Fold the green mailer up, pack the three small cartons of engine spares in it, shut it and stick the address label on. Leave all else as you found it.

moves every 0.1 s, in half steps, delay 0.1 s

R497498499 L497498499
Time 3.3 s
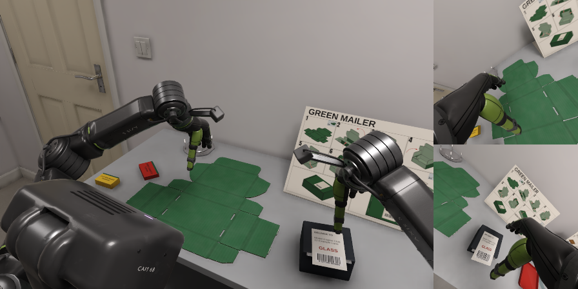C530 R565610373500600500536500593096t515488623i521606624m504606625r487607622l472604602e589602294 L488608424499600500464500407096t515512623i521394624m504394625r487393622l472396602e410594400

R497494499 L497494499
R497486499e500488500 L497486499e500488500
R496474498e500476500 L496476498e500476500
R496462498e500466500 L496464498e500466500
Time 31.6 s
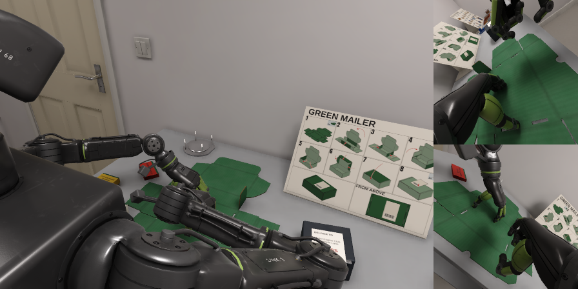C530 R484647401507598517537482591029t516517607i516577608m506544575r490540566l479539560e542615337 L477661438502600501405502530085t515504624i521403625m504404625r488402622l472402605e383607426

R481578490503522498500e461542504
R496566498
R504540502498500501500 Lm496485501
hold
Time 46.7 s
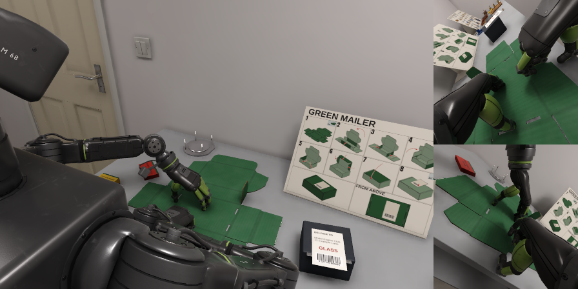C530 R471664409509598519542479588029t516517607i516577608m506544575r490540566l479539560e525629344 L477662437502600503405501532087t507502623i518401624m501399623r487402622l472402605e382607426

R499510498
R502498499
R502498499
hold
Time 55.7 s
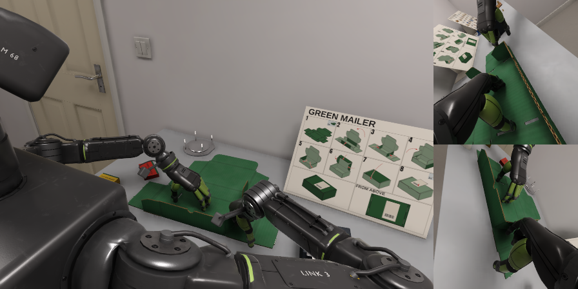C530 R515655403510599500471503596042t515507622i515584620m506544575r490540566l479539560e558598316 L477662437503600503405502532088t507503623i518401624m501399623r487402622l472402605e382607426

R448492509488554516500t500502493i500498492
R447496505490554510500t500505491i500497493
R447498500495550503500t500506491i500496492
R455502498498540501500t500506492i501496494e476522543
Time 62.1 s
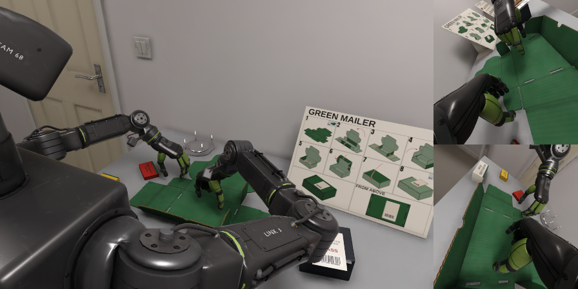C530 R494657433503600496427505568051t515502625i515591626m506544574r490540566l478539560e540605350 L462655471507600496402507517045t515483624i521424626m504423626r488423622l473421609e382603428

R499524498
R499504498
hold
hold
hold
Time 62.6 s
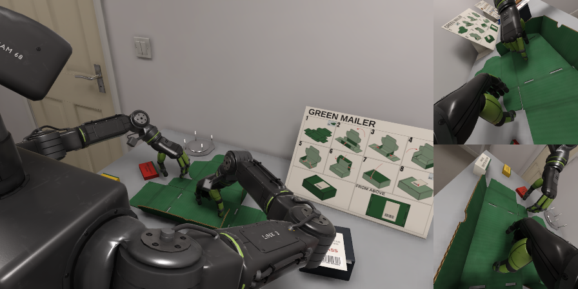C530 R494660433503600497427504568051t515502625i515591626m506544574r490540566l478539560e539606350 L462655471507600496402507517045t515483624i521424626m504423626r488423622l473421609e382603428

hold
R502496495
L500496496
hold
L501498497
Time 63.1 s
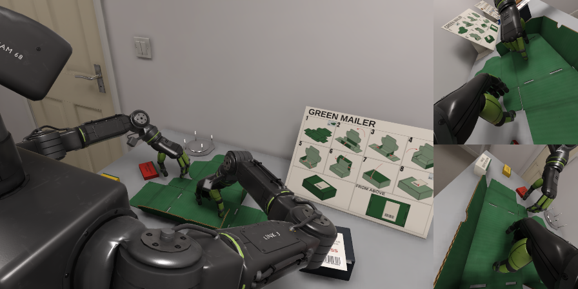C530 R494660432503600497427504568051t515502625i515591626m506544574r490540566l478539560e540606349 L462655471507600496402507517045t515483624i521424626m504423626r488423622l473421609e382603428

hold
R499500498
R499504498
R501510497
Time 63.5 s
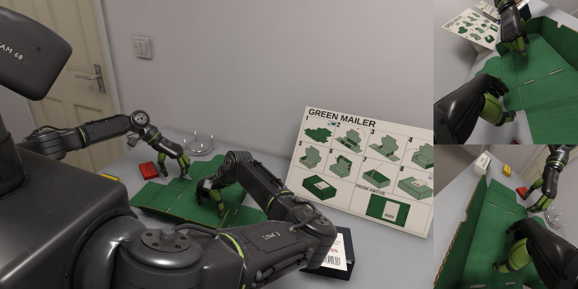C530 R494660432503600497427504568051t515502625i515591626m506544574r490540566l478539560e540606349 L462655471507600496402507517045t515483624i521424626m504423626r488423622l473421609e382603428

R501512497
R500514496
R500520496
R502524495
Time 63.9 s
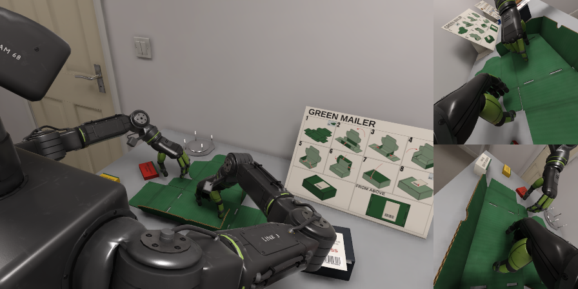C530 R494661432502600498427503568050t515502625i515590626m506544574r490540566l478539560e540607349 L462655470507600496402507517045t515483624i521424626m504423626r488423622l473421609e382603428

Ri499502500
hold
hold
Ri500503500 Lt500501500i499498500m500501499
Lt500507501i498491501m500510495r500506498l500501500
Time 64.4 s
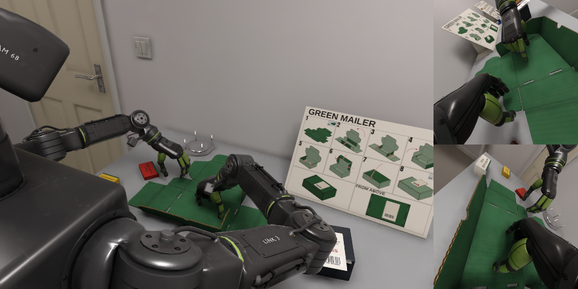C530 R494661433500600499427501568050t515502625i515590626m506544574r490540566l478539560e540608349 L462655470507600496402507517045t515483624i521424626m504423626r488423622l473421609e382603428

Lt500517502i497481501m500523480r501523487l502516497
R502522495i499504499 Lt500524500i495475499m501530462r502534468l506536482
Lt501522498i496480497m502522458r502529453l506539460
Ri499504499 Lm502510470r502515462l503523456
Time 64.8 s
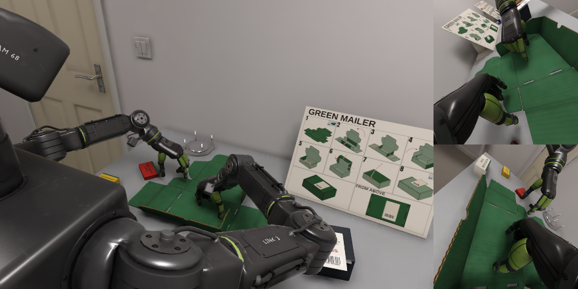C530 R494661433500600499427501568050t515502625i515590625m506544574r490540566l478539560e540608348 L462655470507600496402507517061t515503626i517401626m505452597r489452600l477447600e382603428

Ri499504500 Lt500506498m501503489l501506471
Lm500500495l500499488
Ri499505500 Lr500500495l500499496
R502524495i499505500 Lt500485501i500511501l500499497
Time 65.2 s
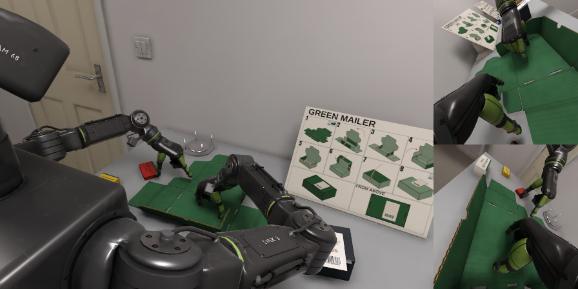C530 R494661433500600499427501568050t515502625i515590625m506544574r490540566l478539560e539608349 L462655470507600496402507517071t515512623i516394624m506457576r490460570l479462562e382603428

R502526495 Lt500483499m500500499
R502528495 L498500501502500499500t500485497i500513501
R502530495 Lt500489490i500513490
Ri499506500 L499502503t501489484i500514485
